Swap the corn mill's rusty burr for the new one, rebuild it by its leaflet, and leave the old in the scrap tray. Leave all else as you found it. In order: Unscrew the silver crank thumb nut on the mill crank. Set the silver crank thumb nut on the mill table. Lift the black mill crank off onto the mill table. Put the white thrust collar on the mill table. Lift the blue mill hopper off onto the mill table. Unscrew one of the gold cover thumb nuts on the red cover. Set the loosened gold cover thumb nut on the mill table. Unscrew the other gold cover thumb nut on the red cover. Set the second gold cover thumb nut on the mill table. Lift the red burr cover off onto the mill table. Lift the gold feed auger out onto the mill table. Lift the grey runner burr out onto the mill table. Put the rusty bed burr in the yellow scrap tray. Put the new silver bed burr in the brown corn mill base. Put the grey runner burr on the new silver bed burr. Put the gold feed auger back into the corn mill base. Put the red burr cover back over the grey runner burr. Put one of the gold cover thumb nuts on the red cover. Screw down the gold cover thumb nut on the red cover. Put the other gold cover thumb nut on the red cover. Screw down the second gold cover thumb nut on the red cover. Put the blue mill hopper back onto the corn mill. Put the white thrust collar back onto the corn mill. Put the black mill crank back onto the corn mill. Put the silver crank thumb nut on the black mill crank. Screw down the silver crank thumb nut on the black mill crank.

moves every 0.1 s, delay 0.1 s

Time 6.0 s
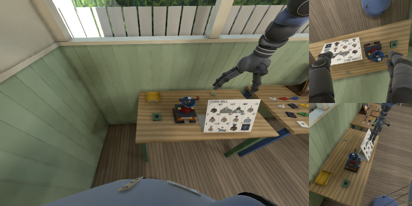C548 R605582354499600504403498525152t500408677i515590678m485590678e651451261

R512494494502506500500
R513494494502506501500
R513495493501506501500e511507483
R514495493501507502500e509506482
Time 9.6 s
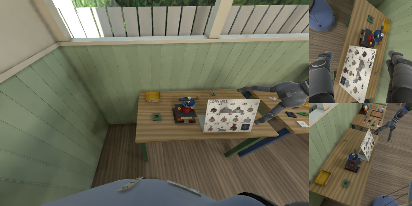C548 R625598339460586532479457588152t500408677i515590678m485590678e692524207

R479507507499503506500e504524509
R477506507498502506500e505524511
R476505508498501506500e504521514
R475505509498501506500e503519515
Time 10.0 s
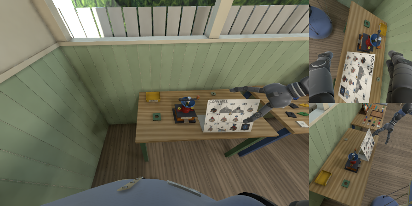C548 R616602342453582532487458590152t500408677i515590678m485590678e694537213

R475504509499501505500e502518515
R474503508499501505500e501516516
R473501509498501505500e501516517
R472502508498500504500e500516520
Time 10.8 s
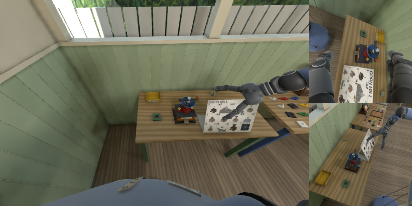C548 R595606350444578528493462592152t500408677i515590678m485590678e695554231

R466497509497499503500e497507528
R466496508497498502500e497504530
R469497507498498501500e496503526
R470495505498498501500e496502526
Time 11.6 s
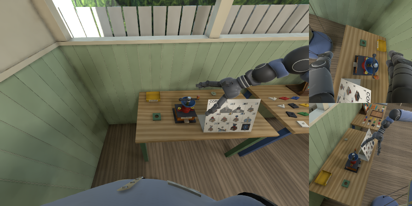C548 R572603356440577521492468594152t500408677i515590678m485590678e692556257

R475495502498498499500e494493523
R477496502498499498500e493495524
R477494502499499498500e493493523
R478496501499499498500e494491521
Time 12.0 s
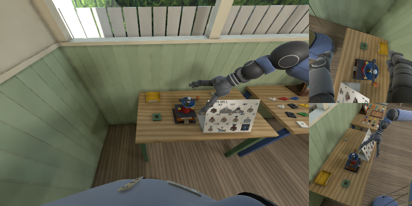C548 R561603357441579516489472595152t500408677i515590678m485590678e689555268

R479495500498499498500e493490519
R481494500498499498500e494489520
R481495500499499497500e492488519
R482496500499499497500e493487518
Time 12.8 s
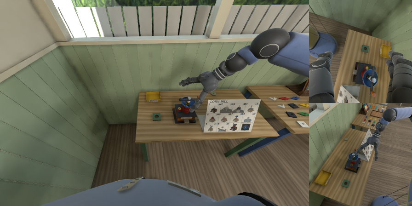C548 R547599358446584512484477596152t500408677i515590678m485590678e681542288

R487496499500500496500e493485513
R488497498500500496500e494485511
R490496498500500496500e494486510
R491496499499500496500e494485510
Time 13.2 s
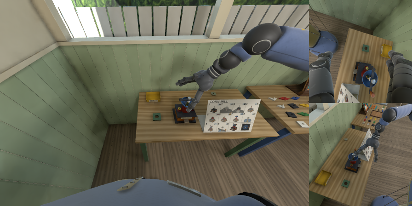C548 R542599358451587511483478596152t500408677i515590678m485590678e677536295

R491497499499500497500e492486509
R492497499500500497500e493487507
R492497499500500496500e493487509
R493497499500500496500e493487508
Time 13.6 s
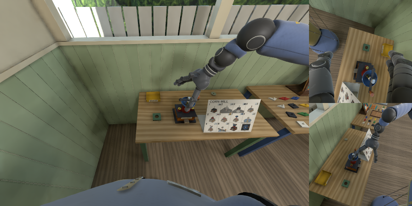C548 R540598358455589511482480596152t500408677i515590678m485590678e673529300

R494497499500500497500e494487505
R495497498500500497500e495489504
R495497499500501497500e495488504
R495498499500501497500e495490504
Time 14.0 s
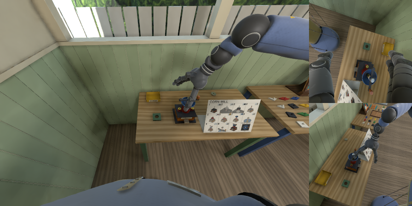C548 R538597358460591510481481596152t500408677i515590678m485590678e670523304

R496497499501500497500e495490503
R497498499501500497500e495492503
R497497499500501497500e496492503
R497498499500501498500e496494502
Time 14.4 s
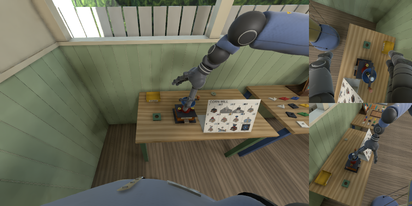C548 R537597358464592511481481596152t500408677i515590678m485590678e667518306

R497498499500500498500e498494501
R498498499500500498500e498493500
R498498499501500498500
R498498499
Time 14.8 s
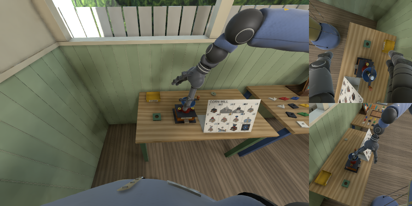C548 R537597358466593511481482597152t500408677i515590678m485590678e664514308

R498498499500501499500
R499498499500501499500
hold
R498499499500500499500e501497498
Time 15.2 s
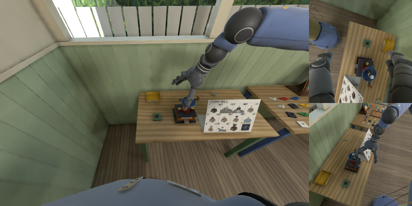C548 R537596358468594512482481597152t500408677i515590678m485590678e663513309

R498499499
hold
hold
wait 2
R498498498
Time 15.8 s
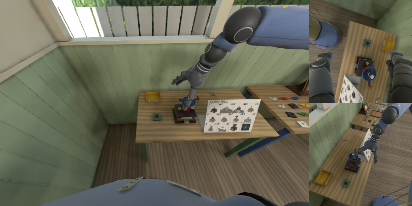C548 R536596358468594512482482597152t500408677i515590678m485590678e663511309

R497498498
R497498498
hold
hold
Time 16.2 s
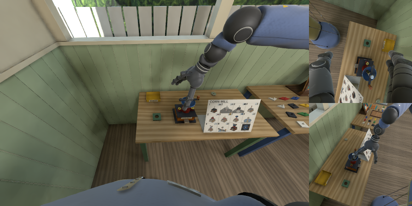C548 R536596358468594512482482597152t500408677i515590678m485590678e662511309

R504505509500500499500t500502500i500498500m500498500
R510512520499501497500t500511500i500489500m500489500
R516519530498503494500t500512500i500488500m500488500
R519524537497504492500t500510499i500489499m500489499e488504517
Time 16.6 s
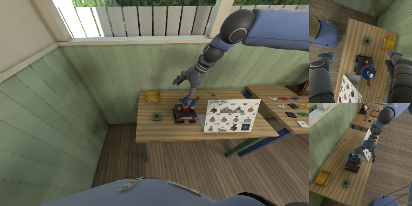C548 R539600364471595511482483597144t500415677i515583679m485583679e662512311

R520528541496505491500t500508499i500490499m500490499e482502522
R521530541496505489500t500507500i500489500m500489500e476492524
R521531540496505488500t500506500i500488500m500488500e470487526
R521531540496505489500t500506500i500488500m500488500e468494528
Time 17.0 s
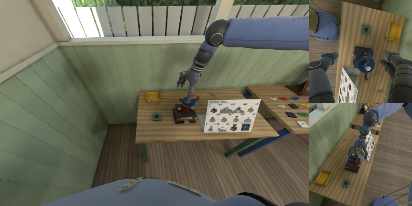C548 R549613381484599506487492599120t500426677i515569678m485569678e653512319

R519533536497505490500t500507500i500488500m500488500e471502527
R516533531498504491500t500508500i500488500m500488500e470495524
R511528521499503494500t500509500i500488500m500488500e476496518
R506520512500502496500t500509500i500488500m500488500e486503512
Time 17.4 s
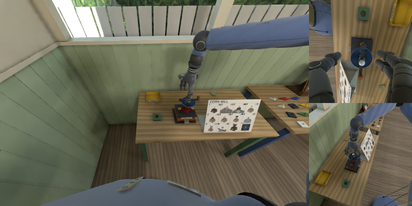C548 R558627396497600500493500600096t500435677i515554678m485554678e640509330

R503511504t500509500i500488500m500488500
R500503500t500509500i500488500m500488500
Rt500509500i500488500m500488500
Rt500511500i500488500m500488500
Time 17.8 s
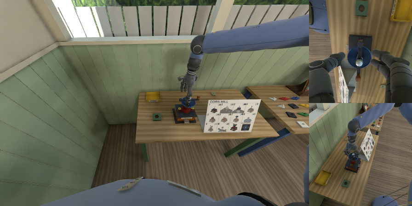C548 R559632398500600500494500600071t500446677i515540678m485540678e637510333

Rt500512500i500495500m500495500
Rt500512500i500495500m500495500
Rt500512500
Rt500501500i500498500m500498500
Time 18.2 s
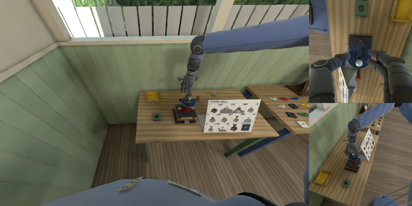C548 R559632399500600500494500600048t500460677i515531678m485531678e637510333

Rt500508498i500492498m500492498
R499499499t500502500i500499500m500499500
R502504498500501500500t500505500i500501500m500501500
R506511498500502500500t500503500i500499500m500499500
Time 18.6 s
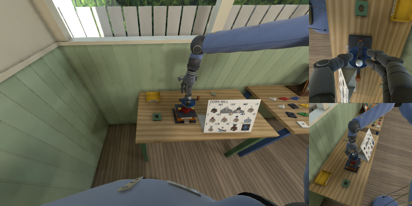C548 R560632399500600500495500600037t500467676i515527677m485527677e637510333

R507516498t500502500i500502500m500502500
R505517498500501500500
R501516498
R499514498
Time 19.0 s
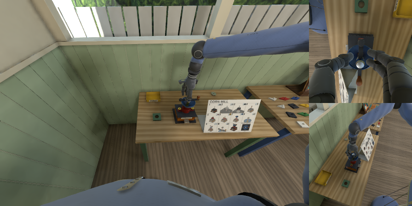C548 R562639398499600500497500600037t500469676i515529678m485529678e639514333

R499508499e499504502
Re499501501
R498498499
hold
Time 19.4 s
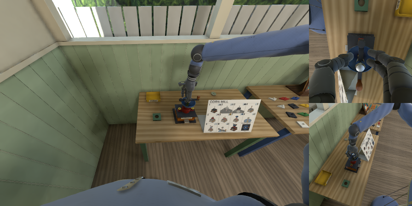C548 R563643398500600500497500600038t500469676i515529678m485529678e639516334

hold
R501498508
R504498517
R511498515
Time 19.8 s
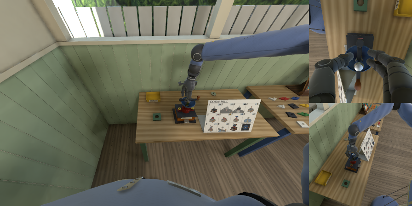C548 R563642401500600500497500600038t500469676i515529678m485529678e638516335

R518499507
R522498501
R525499500t500503500e510500492
R526501502501499499500t500509499
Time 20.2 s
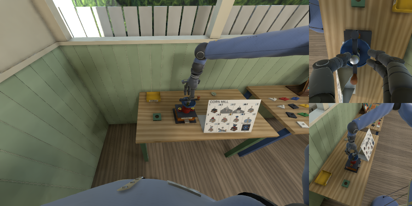C548 R571642403499600499497501600046t500460678i515529678m485529678e641517333

R524501501t500512498
R517500486t500512498
R509498467t500505499e522500480
R495496469t500499500e511498489
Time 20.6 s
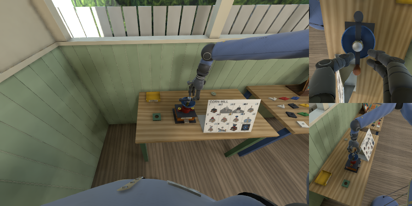C548 R579643399500600500496500600035t500472676i515529678m485529678e646517327

R479497483t500497501
R468499493
R465500496i500485498
R467501497i500482498e482502516
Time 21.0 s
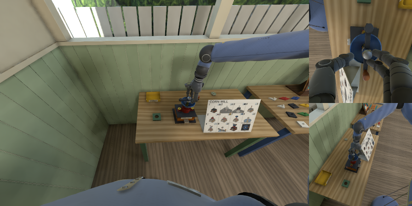C548 R572642394500600501497499600044t500470677i515540679m485533678e647516327

R465502497m500492500e479502518
R480502512i500499500m500486499e482504516
R500500531i500503501m500488499e486507513
R514499529m500497500e495505505
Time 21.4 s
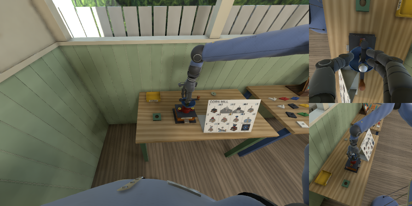C548 R563642398501600500496500600036t500469677i515526678m485529678e639516334

R520500514i500502500m500501500e505503497
R522499503
R525498500t500503499m500502500
R527500502t500510498
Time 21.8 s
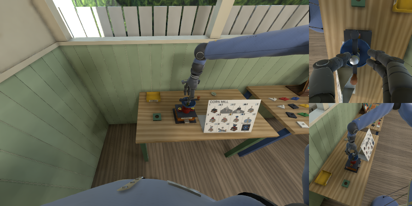C548 R571642403500600499497501600047t500459678i515529678m485529678e640516334

R524500501t500513497
R517500486t500513497e515498486
R509498468t500505499
R493496469t500499501
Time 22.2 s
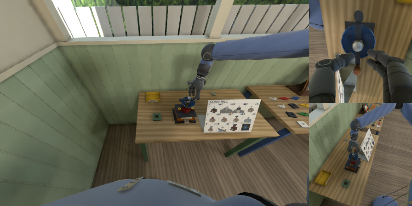C548 R579643399500600500496500600034t500472675i515529678m485529678e646516327

R479497482t500497501
R468499493t500497501
R465500496i500485498
R467500497i500482497e482501516
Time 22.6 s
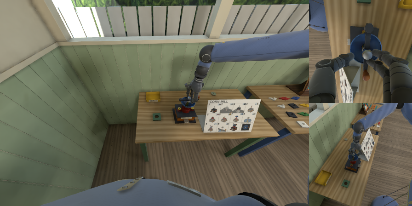C548 R572642394500600501497499600045t500470677i515540680m485534679e646516327

R465501497i500487497m500490498e480501517
R480501512i500498500m500484498e482505516
R499500531i500503501m500487498e485505513
R514499530m500497500
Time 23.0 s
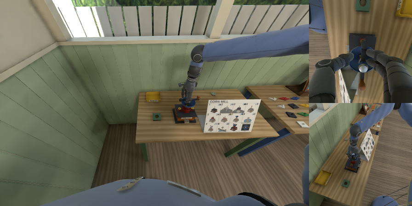C548 R563642398501600500496500600035t500469677i515526677m485529678e640516334

R520499514m500502500
R522498502
R525499500i500501500
R526500502t500510498
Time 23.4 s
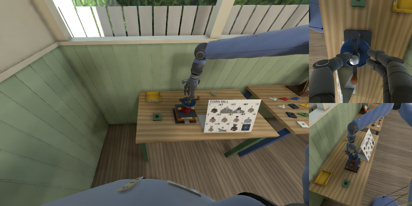C548 R570642403500600499497501600046t500460678i515529678m485529678e641516333

R524500501t500513497e511500491
R517499487t500513497e516499486
R508497468t500505499e521499481
R494497468t500499501e512500489
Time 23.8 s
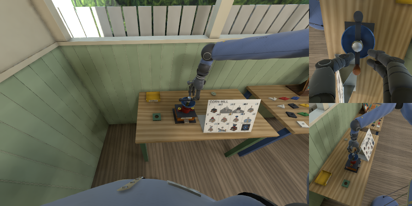C548 R579643399500600500496500600034t500472675i515529678m485529678e646516327

R479497482t500497501e496501504
R469499494t500497501i500493499e485502514
R465500496i500484497e483503516
R466500497i500482497e483504516
